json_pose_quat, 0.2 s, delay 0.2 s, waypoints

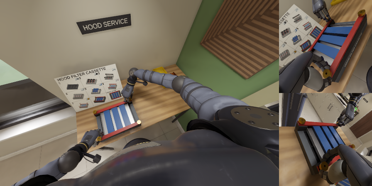R 476 -57 86, 0 -1 -100, -64 77 -1, 20, tips 15 29 124, 24 63 126, 6 65 125, -9 40 61, -20 39 55. L 258 202 87, 0 1 -100, -90 43 1, 19, tips 16 -29 124, 24 -62 125, 7 -64 125, -10 -40 61, -21 -40 55. Base. Head -18 58. Camera 115 -22 746, 50 -16 -85, -31 -95 0
{"right": {"position": [0.476, -0.057, 0.086], "rotation": [0.002, 0.338, -0.941, 0.004], "gripper": 0.020, "thumb": [0.015, 0.029, 0.124], "index": [0.024, 0.063, 0.126], "middle": [0.006, 0.065, 0.125], "ring": [-0.009, 0.040, 0.061], "little": [-0.020, 0.039, 0.055]}, "left": {"position": [0.258, 0.202, 0.087], "rotation": [0.001, -0.536, 0.844, 0.004], "gripper": 0.019, "thumb": [0.016, -0.029, 0.124], "index": [0.024, -0.062, 0.125], "middle": [0.007, -0.064, 0.125], "ring": [-0.010, -0.040, 0.061], "little": [-0.021, -0.040, 0.055]}, "base": [0.000, 0.000, 0.000], "head": [-0.315, 1.013]}

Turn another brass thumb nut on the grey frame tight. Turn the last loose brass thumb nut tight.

{"right": {"position": [0.477, -0.057, 0.087], "rotation": [0.002, 0.036, -0.999, 0.001], "gripper": 0.005, "thumb": [0.016, 0.039, 0.122], "index": [0.023, 0.058, 0.124], "middle": [0.006, 0.060, 0.123], "ring": [-0.010, 0.041, 0.057], "little": [-0.021, 0.039, 0.053]}, "left": {"position": [0.259, 0.204, 0.087], "rotation": [-0.001, -0.255, 0.967, 0.001], "gripper": 0.005, "thumb": [0.016, -0.037, 0.122], "index": [0.023, -0.057, 0.124], "middle": [0.006, -0.059, 0.123], "ring": [-0.010, -0.041, 0.057], "little": [-0.021, -0.041, 0.052]}, "head": [-0.318, 1.011]}
